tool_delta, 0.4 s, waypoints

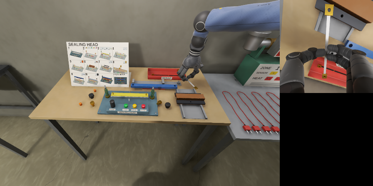R 320 507 672, 1 100 0, -95 1 -30, 1, tips 0 -13 158, 15 11 160, -15 11 160. Base. Head -4 43. Camera 574, 0 69 72, 100 0 0

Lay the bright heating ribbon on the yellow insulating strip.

R501644457499500455499t500502499i500497499m500497499
